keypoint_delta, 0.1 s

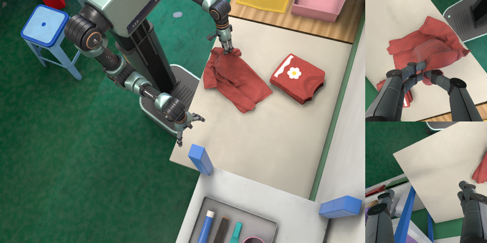R -206 1471 415, 14 98 -11, 64 0 77, 126, tips 0 -75 146, 12 74 147, -12 74 147. L -38 1513 822, 5 95 -30, -42 30 86, 0, tips 0 5 142, 12 -8 145, -12 -6 145. Base. Camera 1695, -15 94 30, 99 16 0

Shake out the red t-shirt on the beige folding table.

R501500499498501504500499502t500502500i500498500m500498500 L503497498498501503502498496t500484491i500516493m500513494 B500500500
